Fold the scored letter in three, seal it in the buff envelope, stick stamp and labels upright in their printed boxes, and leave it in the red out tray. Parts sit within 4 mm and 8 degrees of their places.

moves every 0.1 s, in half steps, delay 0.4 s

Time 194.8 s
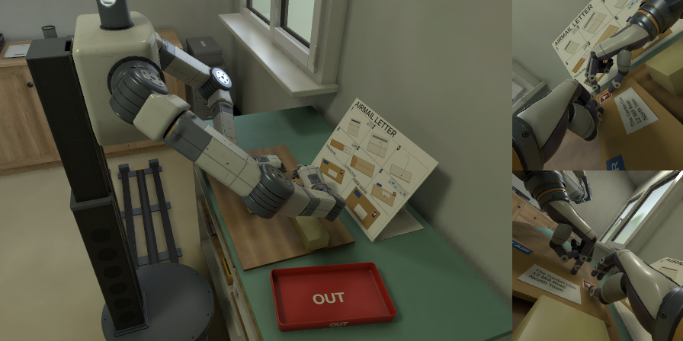C536 R541701505481572567479431569018t515530624i524564625m507564626r490540566l479539560e511637413 L526705508541590514416543468000t521456580i517451625m507456574r490460566l477462559e467643569

Li500501500
Li500504499
Rt499501501
hold
hold
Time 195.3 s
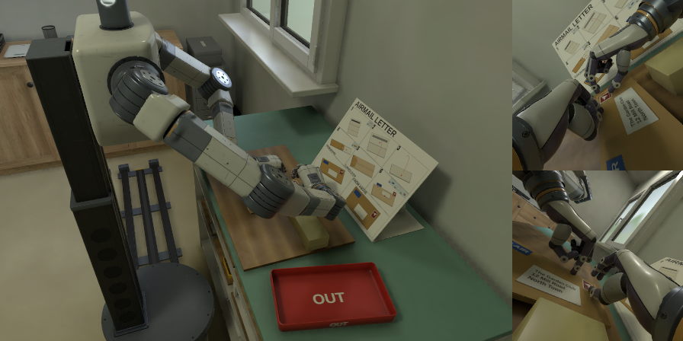C536 R541701505481572567479431569020t515529624i524564625m507564626r490540566l479539560e511637413 L526705508541590515416543468000t521456580i517451625m507456574r490460566l477462559e467643569

Rt499501500
R500504504
hold
Rt499501499 Li500504498
R500502504
Li501505498
Li501506498
R500500504
Rt498502500
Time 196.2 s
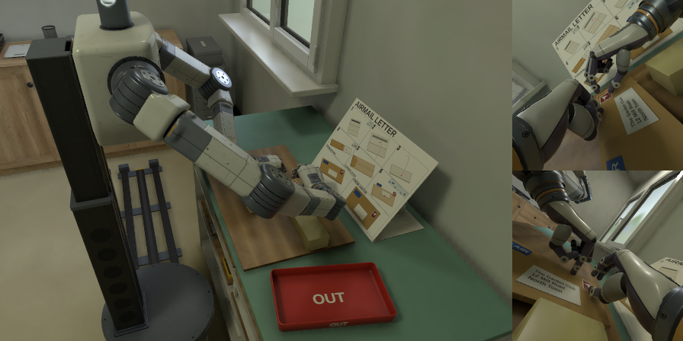C536 R541701505481572566479431569019t515529625i524564625m507564626r490540566l479539560e511637413 L527705508541590515416543468000t521456580i517451625m507456574r490460566l477462559e467643569

hold
hold
R501504502t499503499 L500512500
L500514500
R500506504t499503499
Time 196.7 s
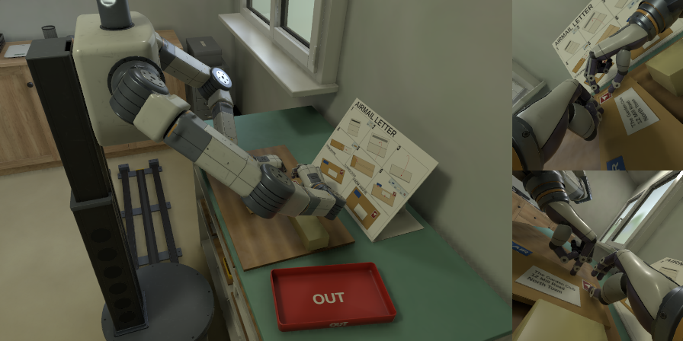C536 R541701505481572567479431569020t515528625i524564625m507564626r490540566l479539560e511637413 L527705508541590515416543468000t521456580i517452624m507456574r490460566l477462559e467643569

Rt499503499 L500516500i501504498
hold
Li501506498
R499504507 L500518500i500503499
Li500504498
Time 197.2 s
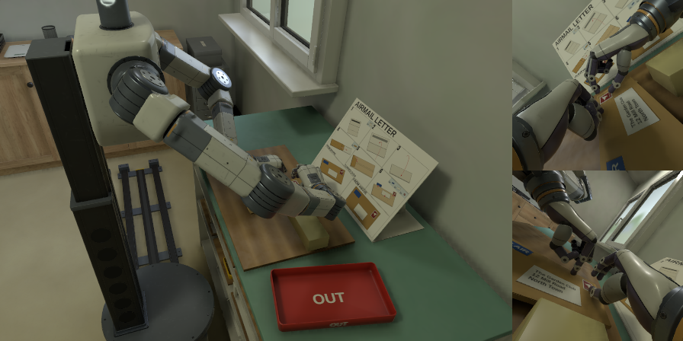C536 R541701505481572567479431569019t515529624i524564625m507564626r490540566l479539560e511637413 L527705508541590515416544468000t521456580i517452624m507456574r490460566l477462559e467643569

R500504509 Li501506497
R498504510t500503500
Li501506497
R498506510t500503500
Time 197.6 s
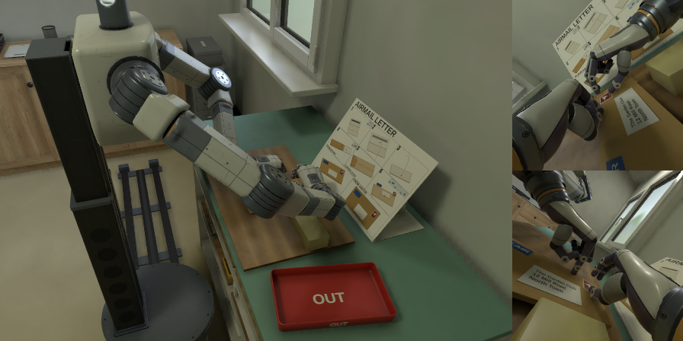C536 R541701505481572566479431569019t514530624i524564625m507564626r490540566l479539560e511637413 L527705508541590515416544467000t521456580i517452624m507456574r490460566l477462559e467644569

R498506512
R497506512
Rt501500500
R501502502t500498500
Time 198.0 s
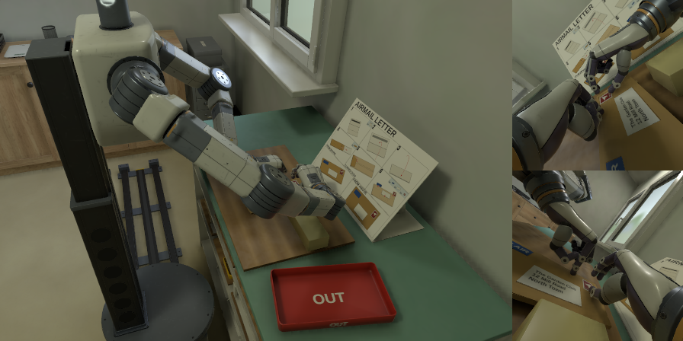C536 R541701505481572566479431569020t514529624i524564625m507564626r490540566l479539560e511637413 L527705508541590515416544467000t521456580i517454624m507456574r490460566l477462559e467644569

Re504494505
R501502502t500497501
R502502504
Rt501497501 Li501504498
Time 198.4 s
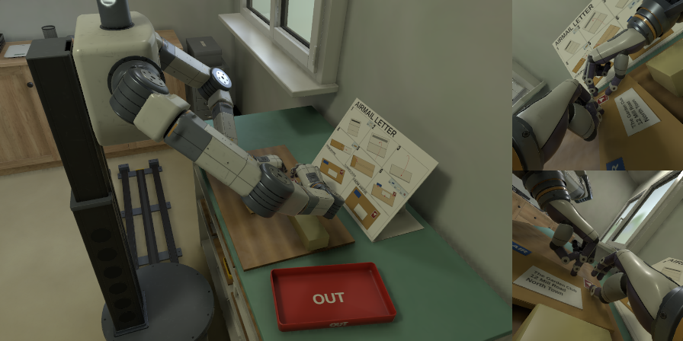C536 R540702507481572567479431569016t515532624i524564625m507564626r490540566l479539560e511638414 L527705508541590514416544467000t521456580i518455624m507456574r490460566l477462559e467644569

R501502502t501496501 L497516499
Li500503499
Rt500496501
Rt500495501 Li500503499
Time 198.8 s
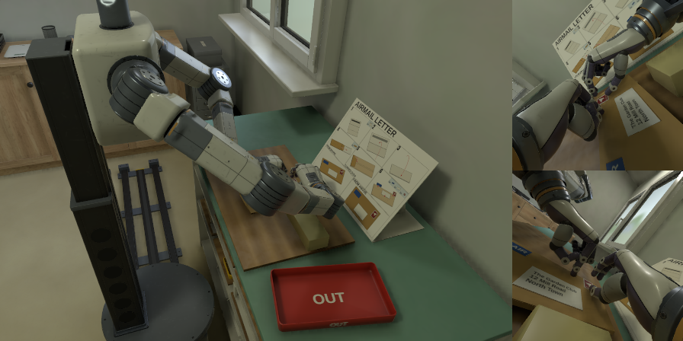C536 R540702507481572567479431569017t515532624i524564625m507564626r490540566l479539560e511637415 L527705508541590515416544467000t521456580i518455624m507456574r490460566l477462559e467643569

Li500501500
Rt501495500
R501502502 L500514500
R502502504 L500512500i500501500
R502502504 L500510500
R502502506t501496501 L500508500
R501502506
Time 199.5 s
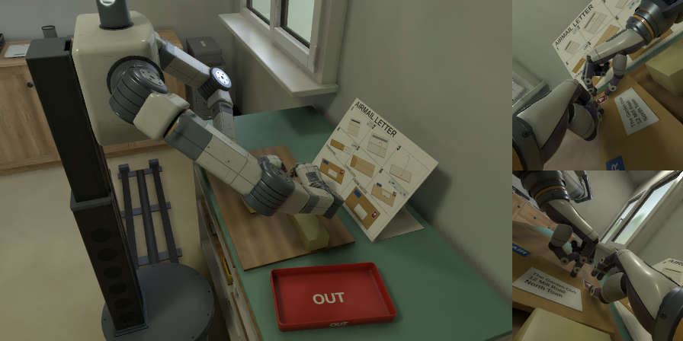C536 R540701507481572567479430569018t515531624i524564625m507564626r490540566l479539560e511637415 L527705508541590514416544468000t521456580i517453624m507456574r490460566l477462559e467643569

R499504507
R499504507t500497501
R499504507
R499504507
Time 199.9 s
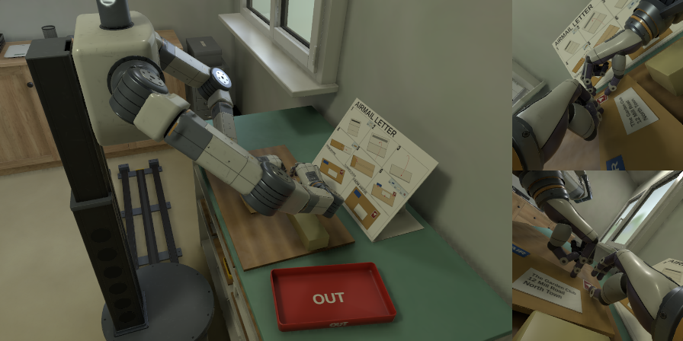C536 R540701508481572567479431569020t515529624i524564625m507564626r490540566l479539560e511637415 L526705508541590514416543468000t521456580i517452625m507456574r490460566l477462559e467643569

R501504506t499497501
R501504506
R501504506t499497501
hold
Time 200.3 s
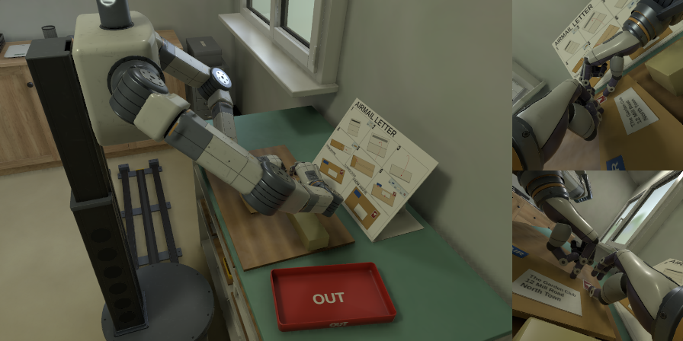C536 R539701509481572567479431569019t516529624i524564625m507564626r490540566l479539560e511637415 L526705508541590515416543468000t521456580i517452625m507456574r490460566l477462559e467643569

hold
hold
Li500503499
R502502499t499497501
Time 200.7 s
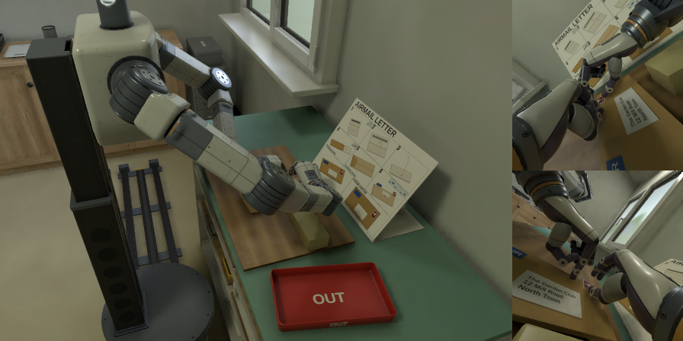C536 R539701510481572567479431569019t516530624i524564625m507564626r490540566l479539560e511637416 L526705508541590515416543468000t521456580i517452625m507456574r490460566l477462559e467643569

R503502497
R506498493
R506490489
R505482482t499496500 L501506502
R506476478500502500500t500500499 L501502502
R503474468500508500500t500502499 L500490504
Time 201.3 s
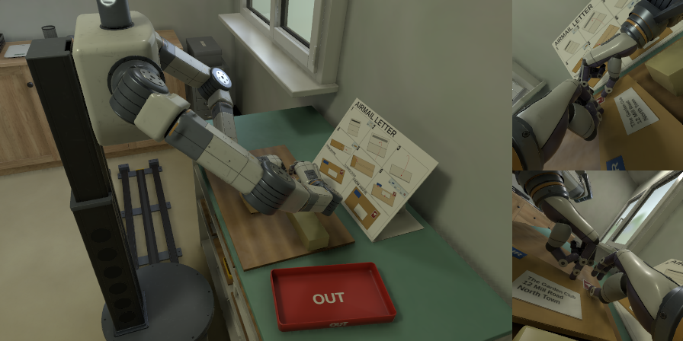C536 R539701509481572567479431569019t515530625i524564625m507564626r490540566l479539560e511637415 L527705508541590514416543468000t521456580i517452624m507456574r490460566l477462559e467643569

R498472451500516500500 L496470511
R491470434501524502500t500502500 L495456518501506502500i499500500e507470536
R490470426501528502500 L496454521503522501500i500499501e507454556
R485474430500530500500 L500464520503536501500i500498501e502448565
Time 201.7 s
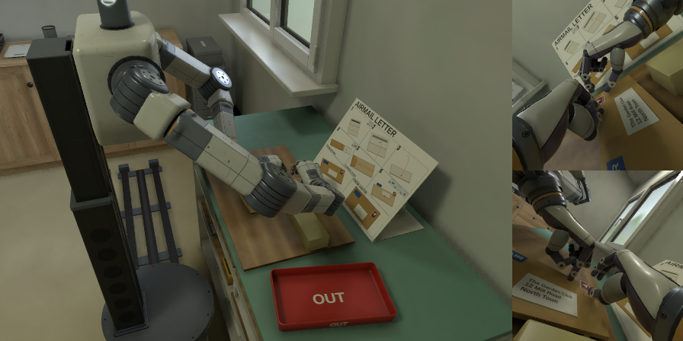C536 R540698506482572567480431569021t515527625i524564625m507564626r490540566l479539560e511635412 L527705508540590514416543468000t521456580i517453624m507456574r490460566l477462559e467643569

R477480438498532501500 L505476515501540502500e496448565
R464486448498536501500 L506484513500542504500e493450560
R451492458496538502500 L507488510502546504500e492448558
R442498466494540501500 L507488510501548502500e489448555
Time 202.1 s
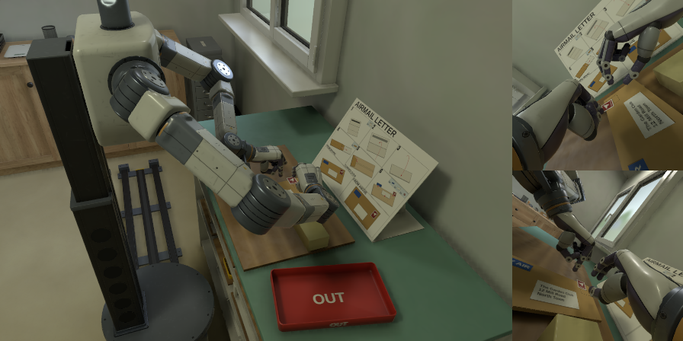C536 R539691492494572569494431572019t515530625i524564625m507564626r490540566l479539560e504629390 L526696511541591510412542479000t521456580i517453624m507456574r490460566l477462559e468636579

R441500475494536501500 L508490508501544502500e490448548
R446504480494532502500 L507492510500540504500e491452539
R450506485494530502500 L508492509500538504500e491456534
R453506488494528502500 L508492508499538503500e489462531
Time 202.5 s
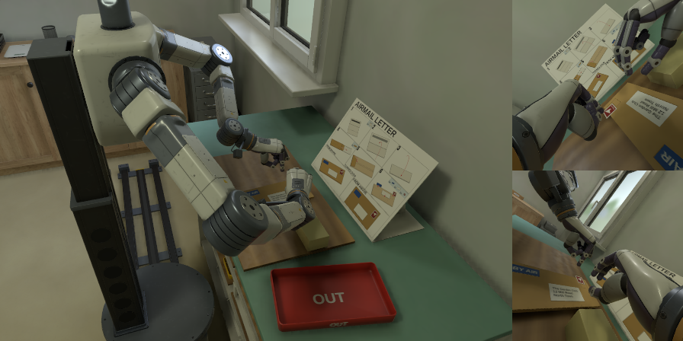C536 R532689484509574567510432573019t515530625i524564625m507564626r490540566l479539560e494627377 L527694513541591501409541503000t521456580i518452625m507456574r490460566l477462559e467628587

R452506490494526502500 L508492508501536502500e493466523
R452508495496526500500 L506492508501538502500e494466520
R451514497496528500500 L508490508500542500500e490470522
R449520503494528502500 L509490511498544501500e487478521
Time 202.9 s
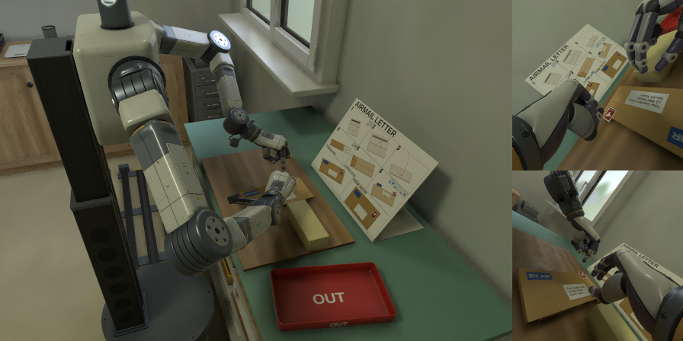C536 R522690480522577560528436572019t515530625i524564625m507564626r490540566l479539560e478631368 L528692514537592490412539528000t521456580i517452625m507456574r490460566l477462559e465619595

R449524509494528502500 L509490511497544499500e483488521
R451528517494526502500 L507490510497542499500e479504518
R450530522494524502500 L506490508497540497500
R460524518495520504500 L507490510493542494500
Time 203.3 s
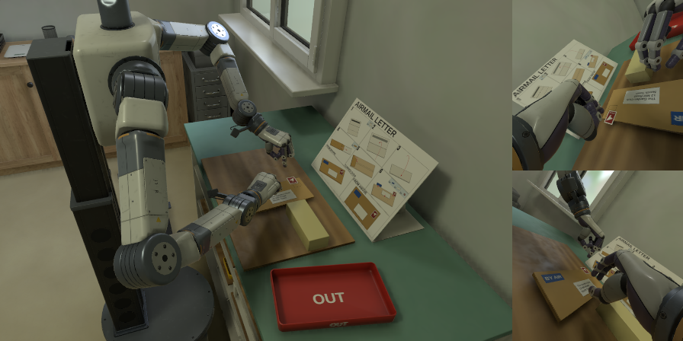C536 R512692478532579552542439567019t515530625i524564625m507564626r490540566l479539560e445647370 L530690515532592479425538554000t521456580i518452625m507456574r490460566l477462559e463611601

R478512510e433514551 L509486516488548488500
Re475504522 L508486523482550479500
R501502502 L505486526475542472500
L500488526469532470500
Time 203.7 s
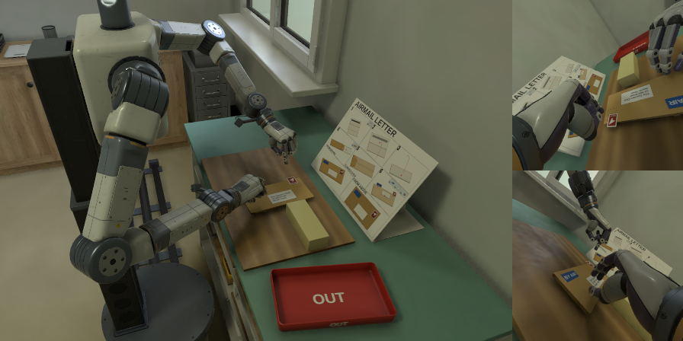C536 R503698481538582543554442561019t515530625i524564625m507564626r490540566l479539560e418657385 L531688517527591469444541572000t521456580i518452625m507456574r490460566l477462559e459614604

L500488524465524469500
L500490520468518472500
L500494511479510483500
L501496502490504491500
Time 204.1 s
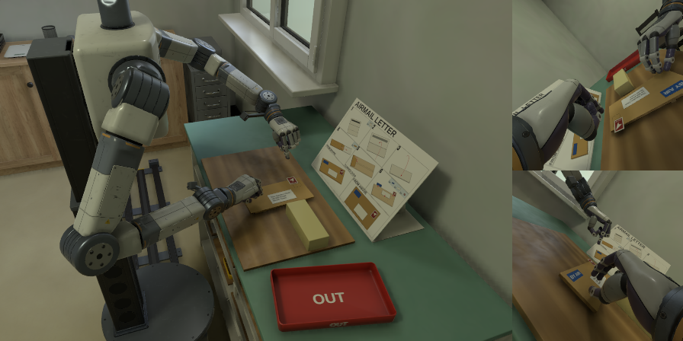C536 R502698482539582542555443560019t515530625i524564625m507564626r490540566l479539560e415658388 L532685521530580448474559577000t521456580i518452625m507456574r490460566l477462559e448632602

hold
hold
hold
L500500500
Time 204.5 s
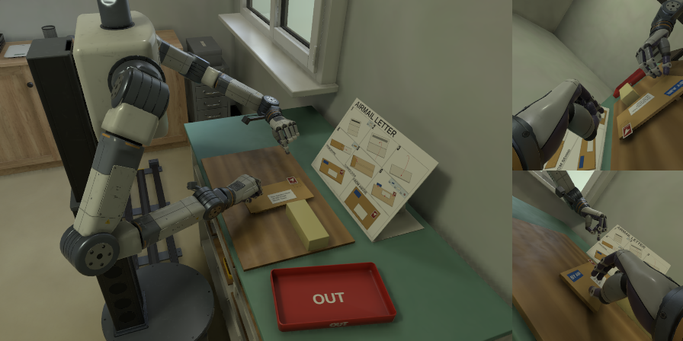C536 R502698482539582542555443560019t515530625i524564625m507564626r490540566l479539560e415658388 L532683524535568435489572569000t521456580i517452625m507456574r490460566l477462559e445639599

hold
hold
hold
R498498501
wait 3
Lt500500502i499498501m500500501
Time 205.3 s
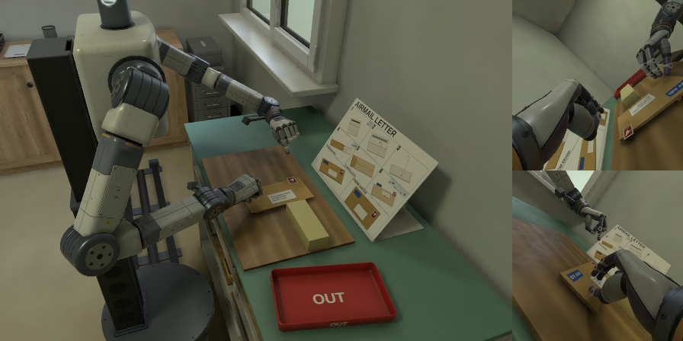C536 R502698482539582542555443560019t515530625i524564625m507564626r490540566l479539560e415658388 L532682523535567434489573568000t521456580i518452625m507456574r490460566l477462559e445640598

Lt499501514i499485504m499500510
Lt497516536i500467504m498493529l501500500
Lt495543542i505452501m499465546
Lt495553528i504460498m500446539
Lt497542509i505476497m501451522
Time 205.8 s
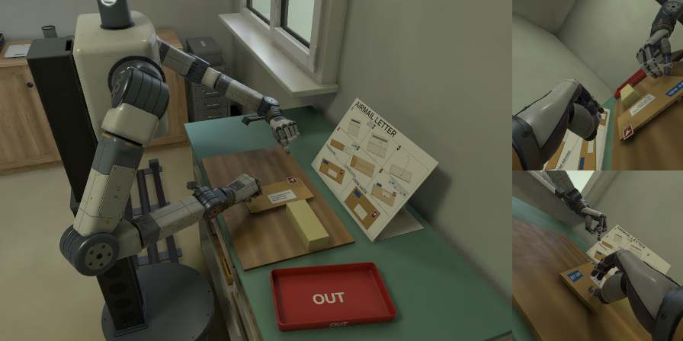C536 R502698482539582542555443560019t515530625i524564625m507564626r490540566l479539560e415658388 L532682523535567434489573568000t521456581i517451625m506456575r490460566l477462559e445640598

Lt499519499i504486497m502472505
Lt500507498m501485500
Ll501499500
hold
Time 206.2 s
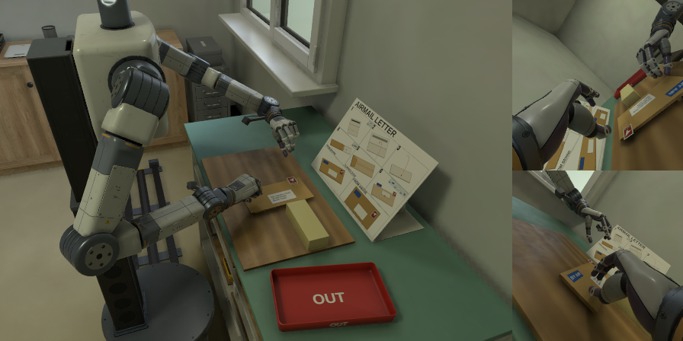C536 R502698482539582542555443560019t515530625i524564625m507564626r490540566l479539560e415658388 L532682523535567434489573568084t515505625i521403627m505409625r490460566l478462559e445640598

hold
hold
hold
hold
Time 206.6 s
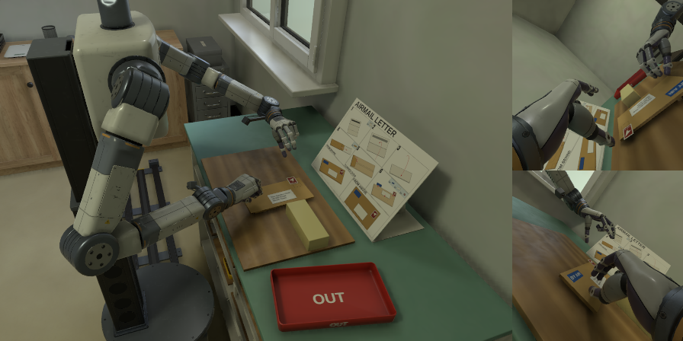C536 R502698482539582542555443560019t515530625i524564625m507564626r490540566l479539560e415658388 L532682523535567434489573568096t515511623i524396625m506395626r490460566l479461559e445640598

R500504500 L502506499t500483502i500512501m500512500
R502508499 L502510499501500502500
R502510499 L502514499t500485501i500511500m500511500
R502510499 L502514499t500489500i500508499m500512500
R500510500 L502514499t500488500i500509500m500512500
R500508500 L502514499499500503500t500486500i500511500m500512500
R500506500 L502514499t500488500i500511500m500512500
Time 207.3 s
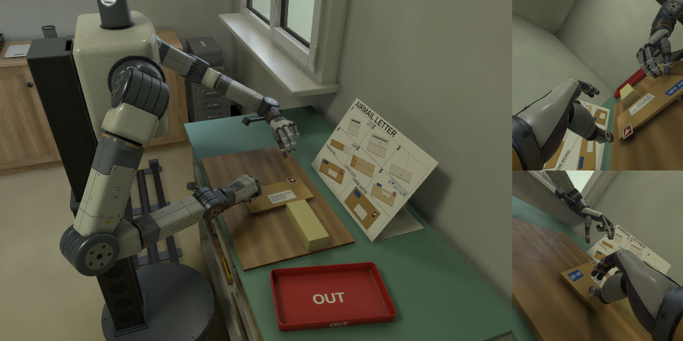C536 R502699482539582542555443560019t515530625i524564625m507564626r490540566l479539560e415658388 L533683523535567434489573568081t515500625i524406626m506403625r490460566l479461559e446640598

R500504500 L500514500t500491500i500511500m500512500
R500504500 L501514497t500491500i500512500m500512500
L502512499501502502500t500491500i500513500m500512500
R500502500 L502514499t500491498i500506499m500505499r500500499
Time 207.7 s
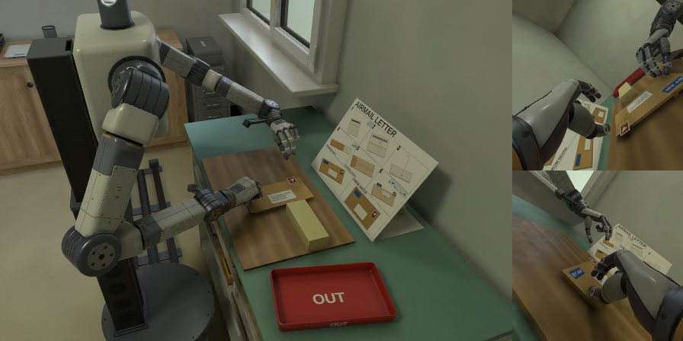C536 R502701482539582542555443560019t515530625i524564625m507564626r490540566l479539560e416658388 L533686523534567434489572568054t515486625i524417626m506417626r490460566l479461559e446641596

L502512499499500503500t500497500i500505500m500504500r500499500
R500502500 L499514498t501490497i499506498m500505498r500500499
R500502500 L502512499t502480493i498512497m500511496r500500497l500500497
L502514499t500496499i500503499m500503499r500501500l500501500
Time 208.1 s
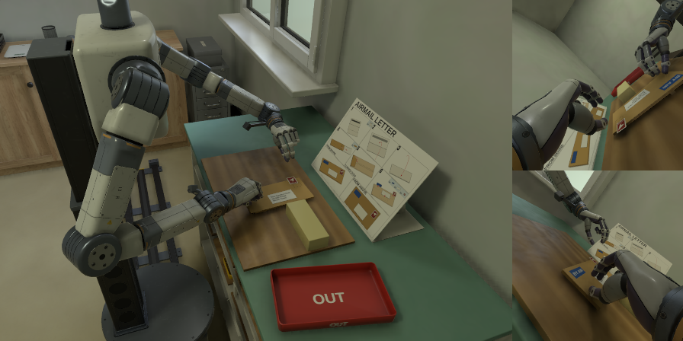C536 R502701482539582542555443560019t515530625i524564625m507564626r490540566l479539560e416658388 L533689523533567434488572568028t515474625i524431626m506431626r490460566l479461559e447643595

R500502500 L502514499501500502500t499508503i501496502m500497502r500500501l500500501
L502514499t498514504i501493502
R500502500 L502514499
R500502500 L502514499
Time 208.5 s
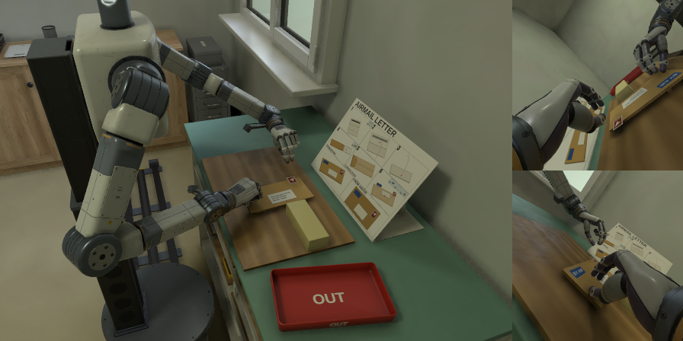C536 R502702482539582542555443560019t515530625i524564625m507564626r490540566l479539560e416658388 L533691523532567433487573567008t516462622i523440624m506439624r490460565l479461559e448644593

R500504500 L502512499499500503500
Rt500499500 L502514499
L500514500
L500514500
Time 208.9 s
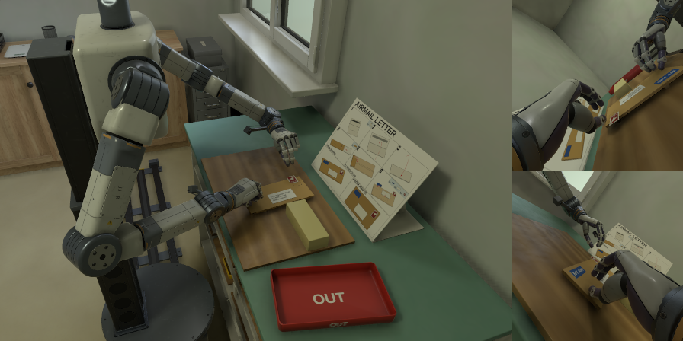C536 R502702482539582542555443560019t515530625i524564625m507564626r490540566l479539560e416658388 L534695523532568434487572568019t515470624i523436625m506436625r490460566l479461560e449645591

Rt501499500 L502514499501502502500
L501514497
L504512498
L502514499498500501500
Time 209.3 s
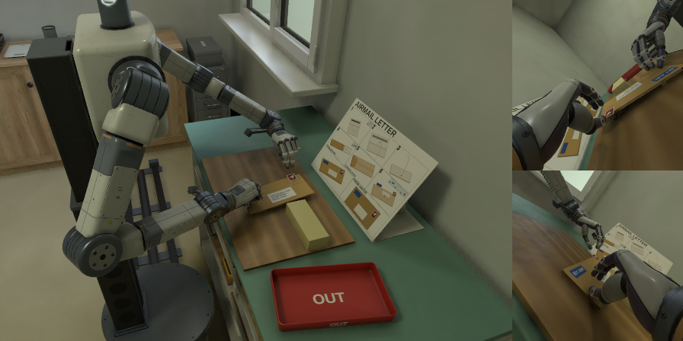C536 R502702482539582542555443560019t515530624i524564625m507564626r490540566l479539560e416658388 L534697522531568433486573567019t515470624i523436625m506436625r490460566l479461560e449646590

L502512499
L499508498
hold
Rt499500500 L500502500501500502500
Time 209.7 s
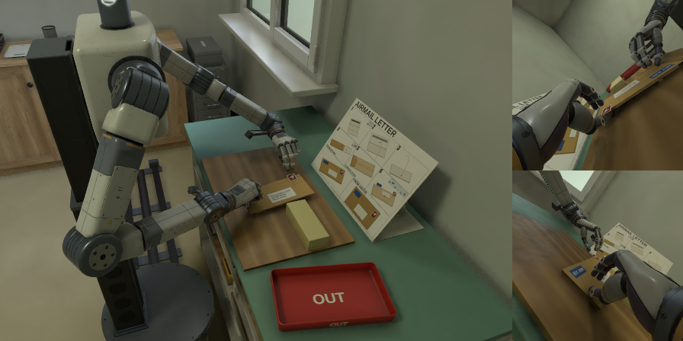C536 R502702482539582542555443560019t516530624i524564625m507564626r490540566l479539560e416658388 L534700522530568433486572568019t515470624i523436625m506436625r490460566l479461560e451647587

hold
hold
L502504495
L506506489
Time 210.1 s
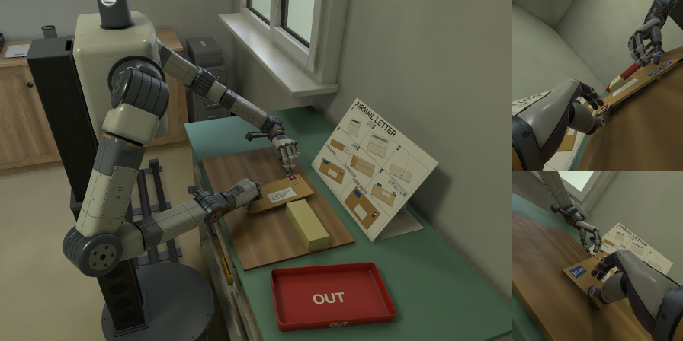C536 R502702482539582542555443560019t516530624i524564625m507564626r490540566l479539560e416658388 L534701522529568433486573567019t515470624i523436625m506436625r490460566l479461560e451647586

L506508484
L506508484
L504506485503500501500
Rt500499500 L505504487
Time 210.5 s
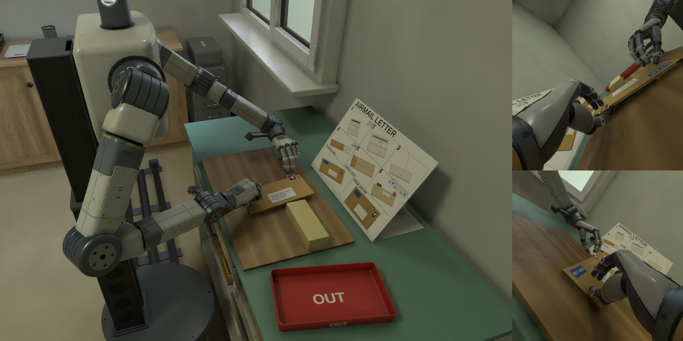C536 R502702482539582542555443560019t515530624i524564625m507564626r490540566l479539560e416658388 L534702521529568433485573567019t515470624i523436625m506436625r490460566l479461560e452647585

L505500487
L503500488
L503500492
hold
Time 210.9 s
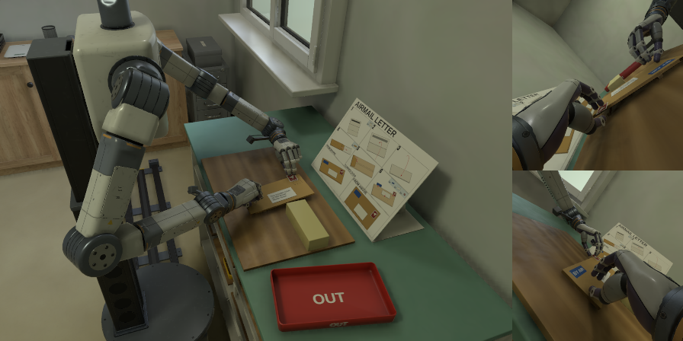C536 R502702482539582542555443560019t515530624i524564625m507564626r490540566l479539560e416658388 L536703519528569433485572568019t515470624i523436625m506436625r490460566l479461560e453648583

L500500500
hold
hold
Lt500496500i500504500m500505500
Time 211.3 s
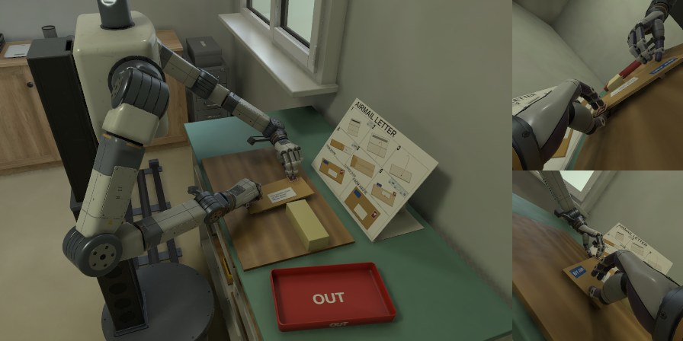C536 R502702482539582542555443560019t515530624i524564625m507564626r490540566l479539560e416658388 L536703517528569433485572568019t515470624i523436625m506436625r490460566l479461560e454648582

L499498503
L499496503i500505500m500506499
L499494503t500497500i500505500m500506499
L498494501t500497500i500505500m500505500
L499494503i500505500m500504500
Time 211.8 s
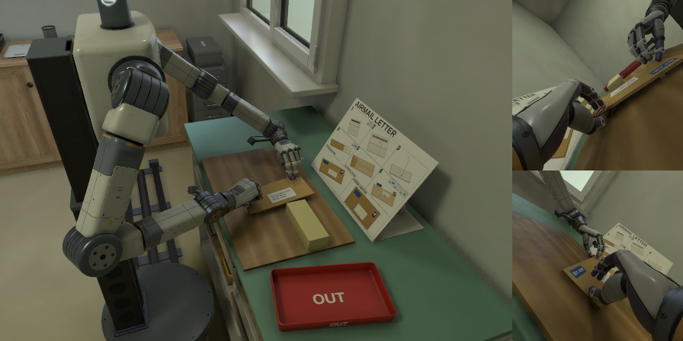C536 R502702482539582542555443560019t515530624i524564625m507564626r490540566l479539560e416658388 L536703516528569433485572568018t515470624i523437625m506437626r490460566l479461560e454648582

L499496503t500497500i500505500m500504500
Rt500500501 L499496503t500497500i500505500m500504500
L499496503t500496500
L499494503t500497499i500502499m500501499
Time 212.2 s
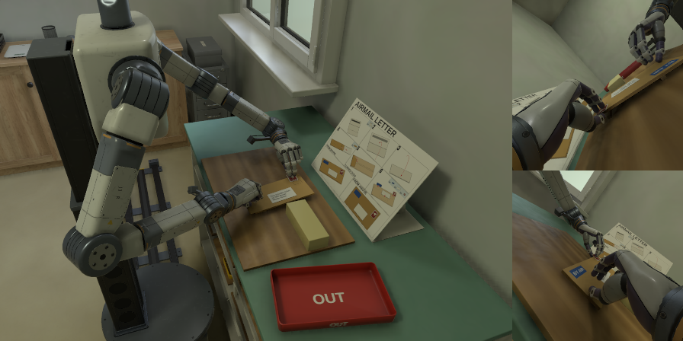C536 R502702482539582542555443560019t515530624i524564625m507564626r490540566l479539560e416658388 L536702517528569433485572568005t515465624i523444625m506445625r490460566l479461560e453648583

L499488503t501493497i499503498m500502498r500500497l500500498
Rt500498500 L499482503t501493497i499503498m500503498l501500497
L499478503t501492498i499505498m500504498r500500497
L499476503t501494499r500500497l501499497
